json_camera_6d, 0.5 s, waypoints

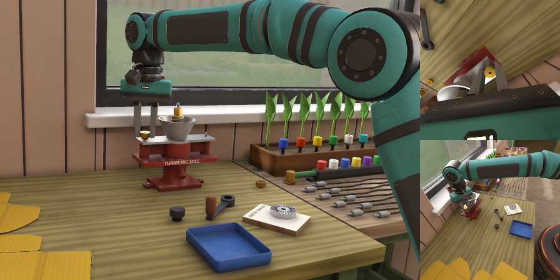R -150 -19 1066, -7 97 23, -100 -6 -2, 23. Camera 372, 7 -97 -23
{"arm": {"position": [-0.150, -0.019, 1.066], "rotation": [0.001, 0.230, -0.973, -0.998, -0.063, -0.016], "gripper": 0.023}}

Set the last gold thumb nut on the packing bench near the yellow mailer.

{"arm": {"position": [-0.150, -0.020, 1.065], "rotation": [0.931, 0.142, -0.336, -0.359, 0.193, -0.913], "gripper": 0.000}}
